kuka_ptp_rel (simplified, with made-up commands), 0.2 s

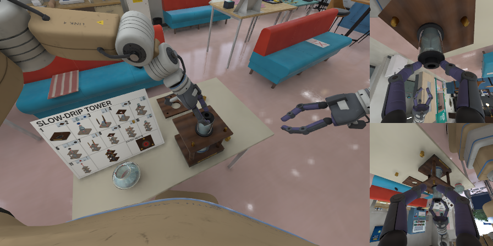R joints 129 76 -118 119 -60 27 -19, 358 -305 300, 18 55 -82, -95 32 0, 19, tips 0 -18 146, 0 18 147. L joints 105 11 -102 94 -44 13 3, 396 -53 273, 2 -57 -82, 100 4 0, 39, tips 0 27 146, 0 -28 147. Torso joints 495. Base. Head 4 54. Camera 94 3 634, 58 4 -81, 7 -100 0

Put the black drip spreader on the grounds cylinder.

R: PTP_REL {A1 0.01, A2 -0.01, A3 0.01, A4 0.04, A5 0.00, A6 -0.02, A7 0.05}
R: GRIP(19.2)
L: PTP_REL {A1 0.11, A2 -0.11, A3 0.10, A4 -0.14, A5 -0.08, A6 0.13, A7 0.06}
L: GRIP(24.0)
L: SET_thumb({thumb_x 0.0, thumb_y 17.4, thumb_z 5.8})
L: SET_index({index_x 0.0, index_y -21.5, index_z 10.0})
